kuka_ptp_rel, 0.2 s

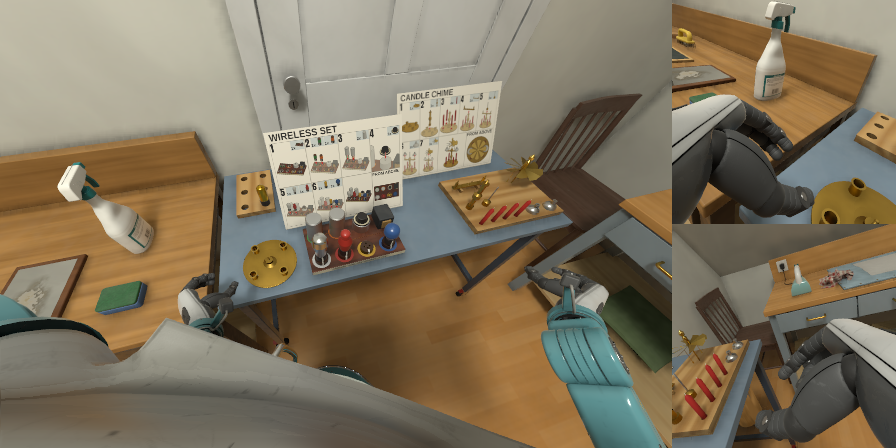R joints -11 33 -8 131 -24 -67 127, 450 -344 178, 81 21 -55, 25 -97 0, 25, tips 15 19 124, 15 75 126, 6 44 74. L joints -45 25 -17 136 -62 -74 153, 253 342 109, 78 6 -62, 3 -100 -5, 44, tips 15 -17 125, 21 -76 125, 4 -76 125. Torso joints 359. Base. Camera 122 22 626, 58 17 -80, 28 -96 0

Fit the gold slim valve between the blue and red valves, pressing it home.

R: PTP_REL {A1 0.09, A2 0.02, A3 0.01, A4 -0.15, A5 0.10, A6 0.06, A7 0.00}
R: GRIP(25.7)
L: PTP_REL {A1 0.14, A2 -0.07, A3 -0.06, A4 -0.02, A5 0.03, A6 -0.06, A7 -0.16}
L: GRIP(43.5)
SET_base({forward -6.4, left 13.4, turn_left 0.01})
